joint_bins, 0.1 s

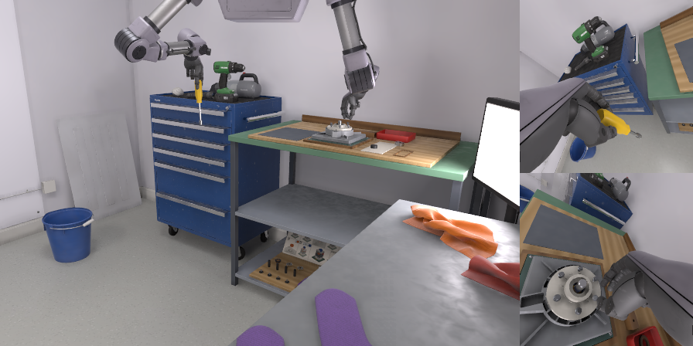R joints -5 18 105 36 -67 -31, 437 -304 965, 0 0 -100, 84 55 0, 19, tips 16 32 122, 22 67 125, 5 67 123, -11 40 65, -27 38 59. L joints -36 40 139 7 -67 44, 321 361 1088, 0 0 -100, -98 -17 0, 20, tips 14 -28 124, 22 -63 125, 5 -63 125, -12 -43 56, -28 -40 50. Torso joints 663. Base. Camera -1446 -301 1243, 94 20 -29, 21 -98 1

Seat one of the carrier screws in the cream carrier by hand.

128 127 126 128 130 126 82 128 124 129 128 130 128 128 130 129 128 128 129 128 128 128 128 128 128 128 128 128 15 128 128 128 128 128 128 128 128 128 128 128 128 128 128 128 128 128 128 128
